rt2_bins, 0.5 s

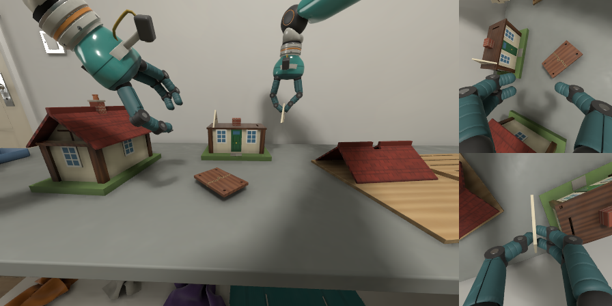R 404 -574 174, 2 0 -100, 93 37 2, 0, tips 0 -9 144, 12 7 146, -12 7 146. L 461 -209 164, 0 -70 -71, -64 55 -54, 59, tips 0 39 137, 12 -38 138, -12 -38 138. Base. Head -46 18. Camera 162 -66 187, 66 -68 -31, -72 -70 0

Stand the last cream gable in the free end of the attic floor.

0 128 128 128 128 128 128 255 128 128 128 128 128 128 128 128 128 128 128 128 128 128 128 136 128 128 128 128 128 128 128 128 128 140 137 137 128 128
